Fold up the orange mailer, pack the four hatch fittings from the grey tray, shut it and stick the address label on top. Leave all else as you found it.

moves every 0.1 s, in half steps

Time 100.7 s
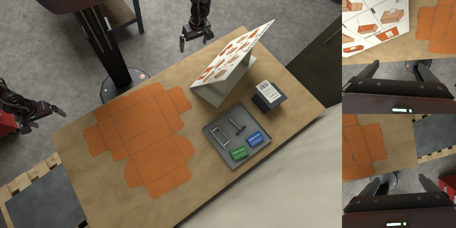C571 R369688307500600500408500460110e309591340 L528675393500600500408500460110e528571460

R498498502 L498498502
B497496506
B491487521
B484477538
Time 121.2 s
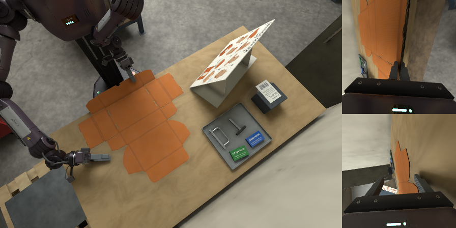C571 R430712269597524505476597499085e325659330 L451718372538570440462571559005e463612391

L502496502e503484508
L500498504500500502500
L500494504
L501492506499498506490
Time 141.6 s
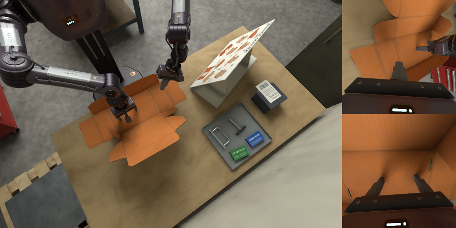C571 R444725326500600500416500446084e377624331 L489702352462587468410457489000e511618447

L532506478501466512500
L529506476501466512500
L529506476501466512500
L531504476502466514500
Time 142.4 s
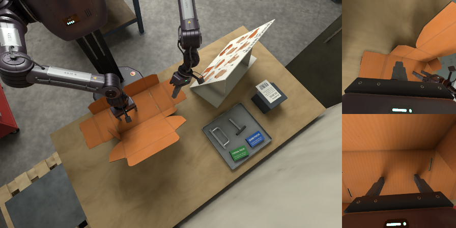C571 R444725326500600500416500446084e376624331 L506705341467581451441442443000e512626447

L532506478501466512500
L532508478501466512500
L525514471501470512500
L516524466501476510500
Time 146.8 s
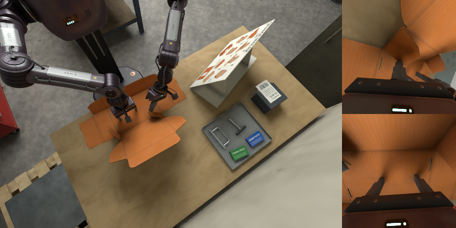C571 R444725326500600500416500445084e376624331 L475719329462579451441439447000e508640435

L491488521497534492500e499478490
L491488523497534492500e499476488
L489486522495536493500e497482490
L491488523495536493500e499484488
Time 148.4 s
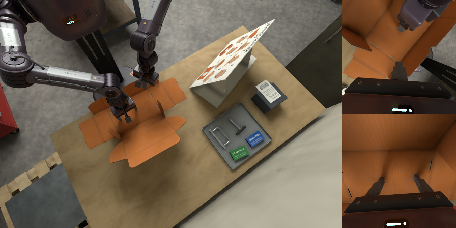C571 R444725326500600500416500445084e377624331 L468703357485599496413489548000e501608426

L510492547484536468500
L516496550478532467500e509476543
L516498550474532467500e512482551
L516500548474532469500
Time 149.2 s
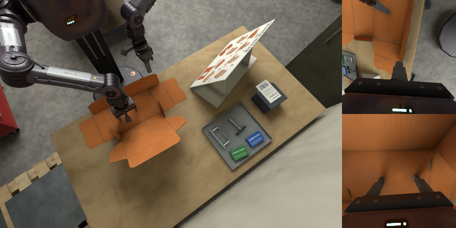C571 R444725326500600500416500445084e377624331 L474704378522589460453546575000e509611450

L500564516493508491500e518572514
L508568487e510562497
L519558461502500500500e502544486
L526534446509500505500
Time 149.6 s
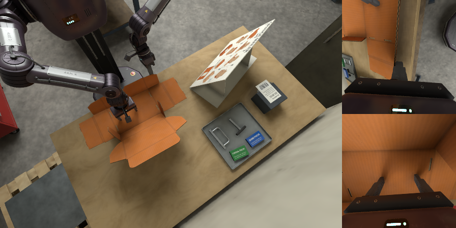C571 R444725326500600500416500446084e377624331 L477718377524587457458549576000e512624451

L525510440515500508500
L516506437524500513500
L502506439530500516500
L485508441534500518500
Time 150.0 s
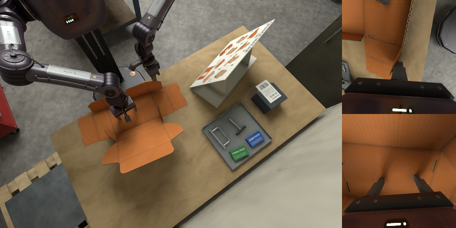C571 R444725326500600500416500446084e377624331 L481716366516594470454534582000e510622440

L467508448534500518500
L458492453530498516500e457482411
L445490467528498517500e451484415
L435498480522500511500e457498431
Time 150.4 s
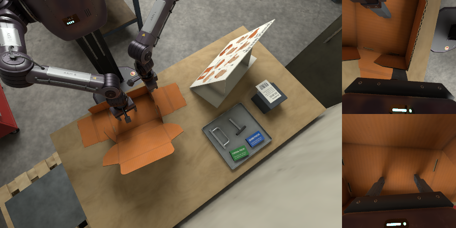C571 R444725326500600500416500446083e376624330 L475718357505600492451509587000e501620421

R500512504 L425504493511500507500e465506448
R498498500500500498500 L511496505498500498500
hold
hold
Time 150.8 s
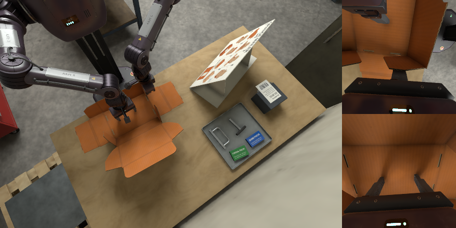C571 R443725325500600500416500445084e376623330 L471718355502600497452504587000e500620419

hold
hold
L496498500
hold
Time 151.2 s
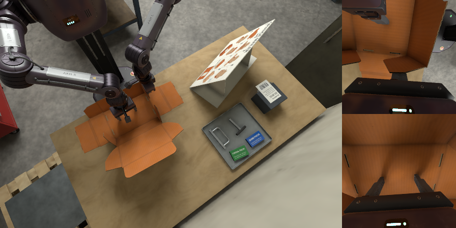C571 R444725326500600500416500445084e376623330 L471718355502600497452504587000e500620419

R498500500
R498498500 L498494502
R495494495500502500500 L495474509
R490490487500504500500 L490452515
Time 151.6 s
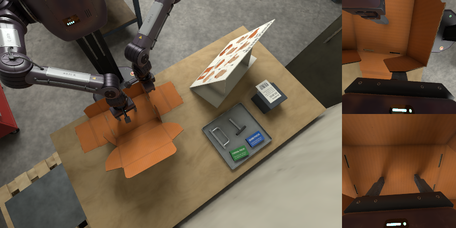C571 R443725325500600500416500446084e376623330 L471715356502600497452504587000e501619420

R483490478500508500500 L481438523e498456514
R480496470502512500500 L467438526500500500526e489448507
R480506472502510500500 L446454519502500500500
R486514482500506500500 L431474509504500501540e472480469
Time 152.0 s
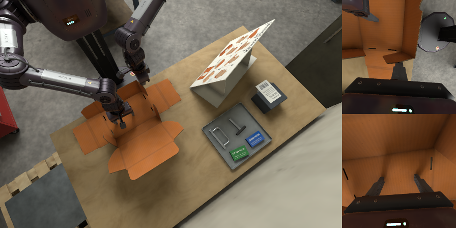C571 R440724319500600501412500452084e373623329 L464703360502600497452504587000e499610422

R493518491 L433490496506502503540e467486460
R498516496 L448498490504502501540
L471502494502500502540
L492502497500500502529
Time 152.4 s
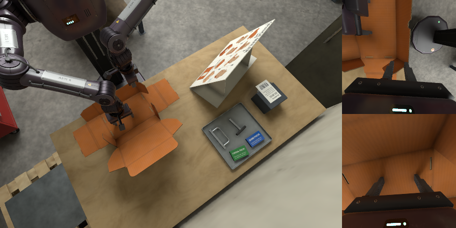C571 R440725318500600500412500453084e373624329 L452702359501600500452500588035e494608415

hold
R498514500
hold
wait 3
L502500500
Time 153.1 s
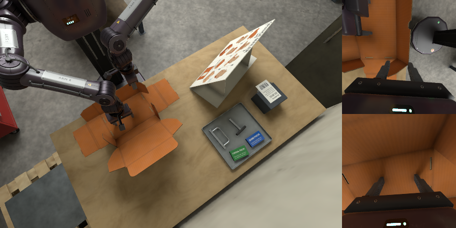C571 R440725318500600500412500453084e373625329 L453702359500600499452501588050e494608415

L504500500
hold
hold
L498502500
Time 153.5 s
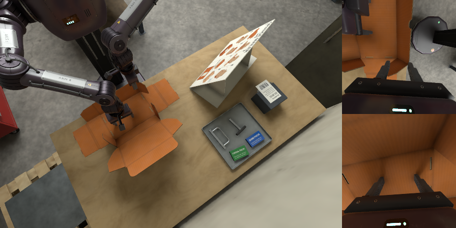C571 R440725318500600500412500453084e373625329 L453702359500600499452501588050e494608415

L490518501502498500500
L480534502502494500494
L472548503500490500500
L472556503500490500484
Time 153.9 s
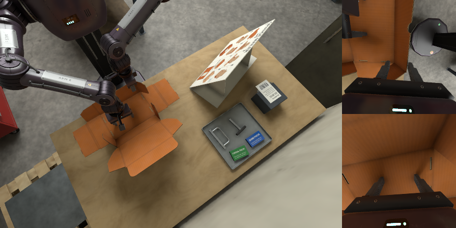C571 R440725318500600500412500453084e373625329 L449711360500600500448500585050e493612412

L481548496500492500500
L494532485500494500476
L507520477
L517512472500500500492
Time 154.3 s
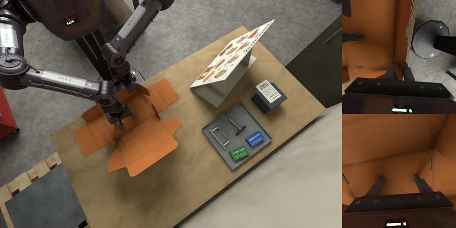C571 R440725318500600500412500453084e373625329 L448717356500600500445500583015e491617408

L517506474e491498491
L514502480500500500500
L509500489
hold
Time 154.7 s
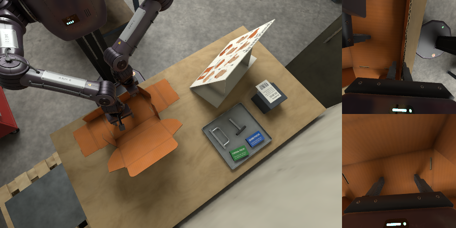C571 R440725318500600500412500453084e373624329 L451718353500600501445499583015e490617406

hold
L500500498500500500486
hold
hold
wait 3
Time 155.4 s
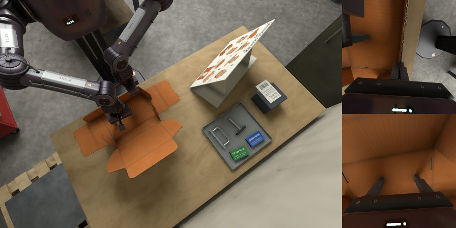C571 R440725318500600500412500453084e373624329 L451718353500600501445499584003e490617406

R494510503 L500500498
R488490503502494500500 L497500504
R478462503502488498484 L493500509
R464434504503486492500 L493500511
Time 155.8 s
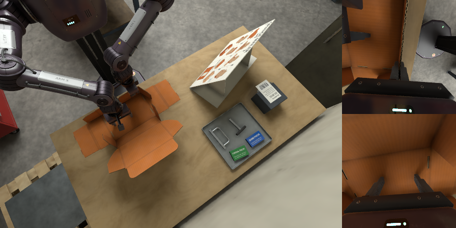C571 R438724318500600501413500450084e370622328 L451718353500600501445500584003e490617407

R447424511506490487460
R433430514510494485460 L495502507
R426440517514498480460 L495504505
R420450520514500480460
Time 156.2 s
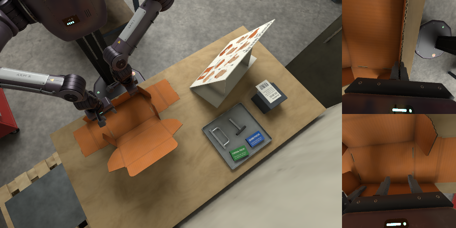C571 R424707320513599508418515445044e344616324 L450718354501600500445500583003e490617407

R416458523512500484464 L496506502
R411474529509500491500 L499506504
R409492531505500495470
R415508531e419512528
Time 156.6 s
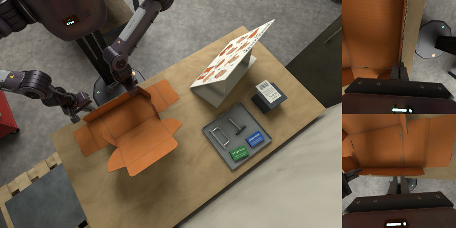C571 R404701325522597514419526447001e318618328 L450718354501600500445500583003e490617407

R425522528
R450542520
R475560509
R493560489
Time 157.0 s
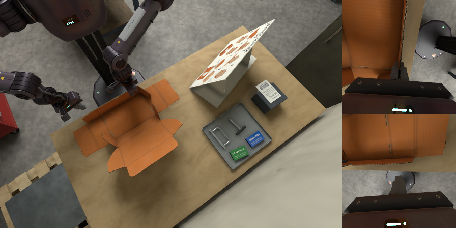C571 R392710329522597514419526447000e307623332 L450718354501600500445501583003e490617407

R502550471
R516530452
R529510438e548494478
R545500444e565488476
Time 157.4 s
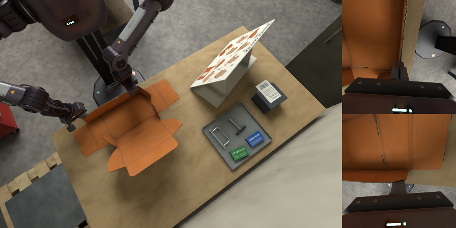C571 R396718319521597515419526447000e314624329 L450718354501600500445500583003e490617407

R563498458
R572498483
R576498509
R569496534
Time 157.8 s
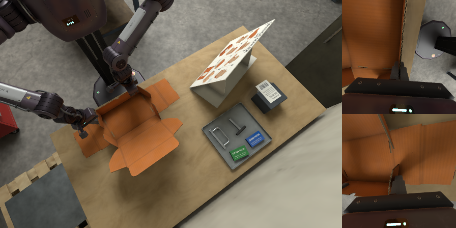C571 R411718314521597515419526447000e329623324 L450718353501600500444500583003e490617407

R557496551
R537498558e532500496
R518498548
R501488510
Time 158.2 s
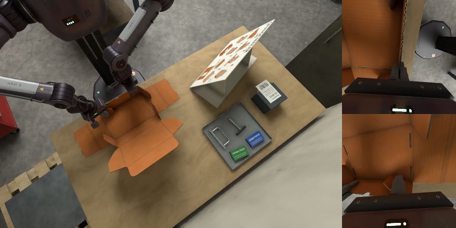C571 R419717325521597514419525447000e335623323 L450718354501600500445500583003e490617407

R486476471
R472460451
R461452446
R451454446501500496500
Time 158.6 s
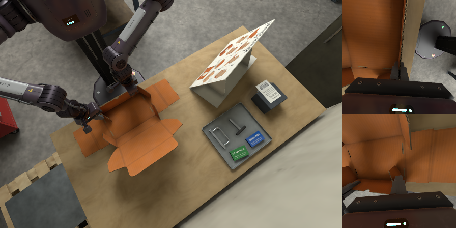C571 R414710315521597514419526447000e330620324 L450718354501600500445500583003e490617407

R445466444505500493500e455488512
R438482441507500491500
R438492437508500487500
R437500435508500487500 L499504504500500502500
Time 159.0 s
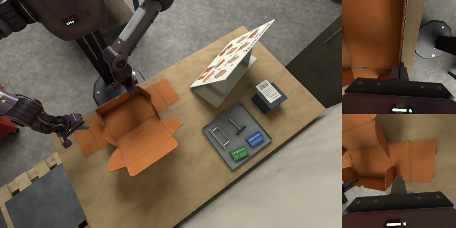C571 R401705302529594519422535448000e319620327 L450718354501600500445500583003e490617407

R438502437508500487500 L500502504499500504500
R437508443510500483500 L500498504499500506500
R435516450514500480500e500510500 L501494506497500506500
R436524456514500480500 L501490506495500507500
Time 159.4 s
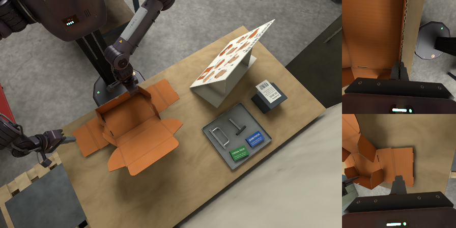C571 R386707288541587528427549452000e315623329 L450717354498600499445500583003e492617409

R443530461511500478500 L502488504495500507500
R459544477510500483500 L502490504497500506500
R478554489507500491500 L500492504
R496554499 L500496502499500504500
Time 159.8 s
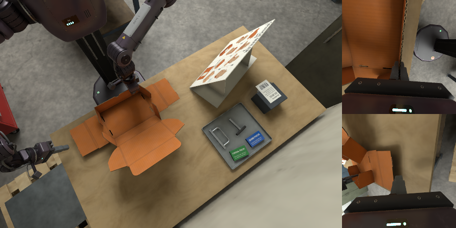C571 R377717281551579535434562457000e318629327 L450715354495600497445500583003e494617412

R505544505500500498500
R505524507
R501506506
hold
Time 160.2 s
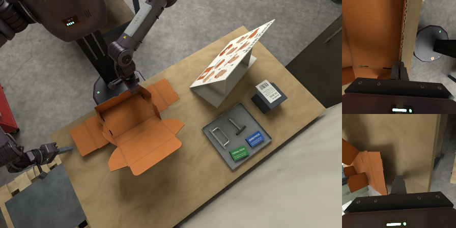C571 R377723281552578535435562457000e319632326 L450715354494600496445500583003e495617412

hold
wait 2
R502498504 L501500506
hold
R502498504
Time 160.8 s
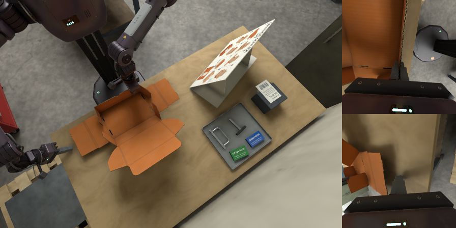C571 R378723281552578535435562457000e319632326 L450715354494600496445500584003e495617413

hold
hold
R518496516
R538492528498502502500
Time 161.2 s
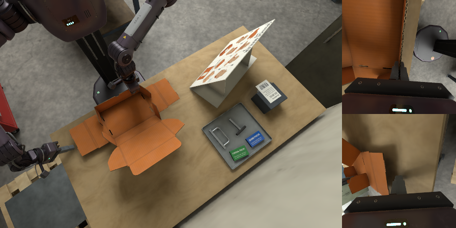C571 R381723283552578535435562457000e319633326 L450715354494600496445500583003e495617413

R544482533 L500498504
R547470534
R540450531 L499502504502500500500
R538432532500498500510e497472504 L492502497500500500500
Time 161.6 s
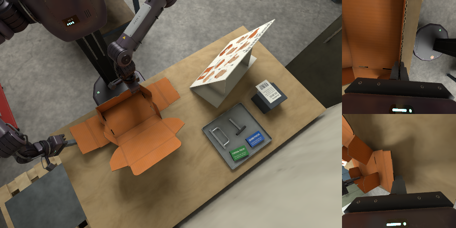C571 R390715289551579533434561457000e315631328 L451716355496600498444499583003e494617412

R538428530500500500507 L494504497500500498500
R542430533500500500531 L496508499500500498500
R551438538499498504500 L496510500502500498500
R558448541495498509540 L496510502506500497500
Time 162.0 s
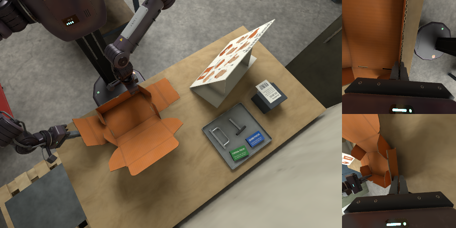C571 R399700296549581532432559456004e313625329 L450718355499600499444500583003e493617409

R562468543492500513540 L498508500
R564484542490500515540e543480487 L500506500503502496500
R560502541492500513540
R555514537495500507532
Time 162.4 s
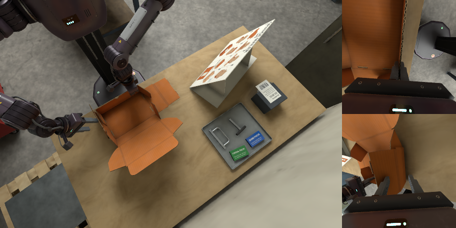C571 R413698305541587526427549452060e320622327 L450718354499600500444500583003e491618408

R546524533502500498500
R539528525507500491496
R529526521508498487500
R520520516510498485500 L498506502502502498537
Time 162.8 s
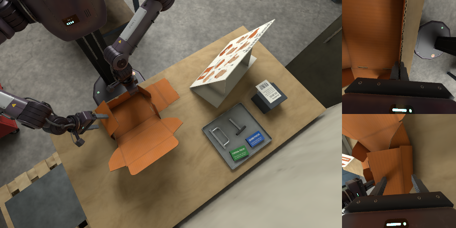C571 R420704310547583531431556455070e323626325 L450718354500600500444500583003e491618408

R509510509507500489500
hold
hold
hold
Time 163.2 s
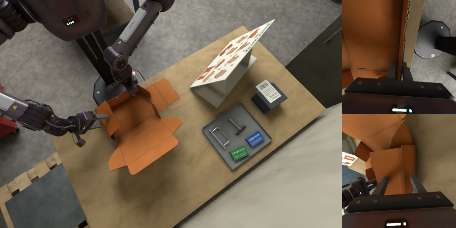C571 R421705311550580533433560456063e322628325 L449719354500600500445499583017e491618407

L502500502500500498500
L502498504
hold
R498502502 L501496506500500500515
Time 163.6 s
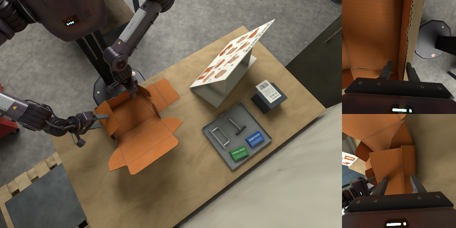C571 R421705311550580533433560456063e322628325 L449719354501600501445500583047e490618407

L496480515
L493460523
L499440520e506466517
L509430509500502500514e504460520
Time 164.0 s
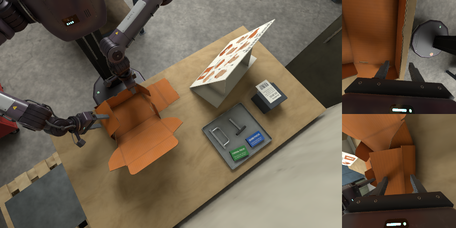C571 R421705311550580533433560456063e322628325 L449711357501600500445500583055e492613410

L527442487500504500500e500466514
L548462468500504500516e493472505
L565478452500506500500e490482497
L572488445500508500518e486494488
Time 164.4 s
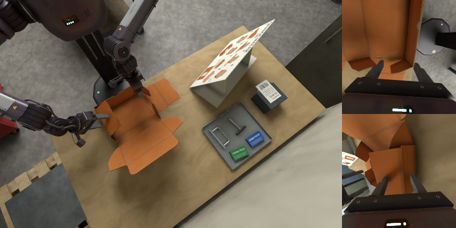C571 R421705311550580533433560456063e322628325 L460701349500600500448500586091e491607412

L574492444500508500500e484500482
L572494445498508500512e481504478
L561494454498506498500
L546494466500504498500
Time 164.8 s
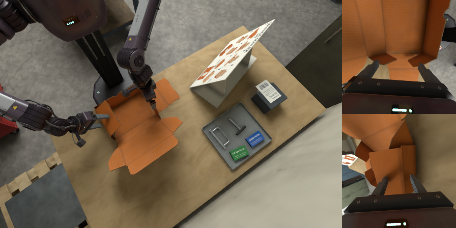C571 R421705311550580533433560456063e322628325 L475700338501600500453500588110e488607409

L526496483
hold
hold
L500498504498500500500
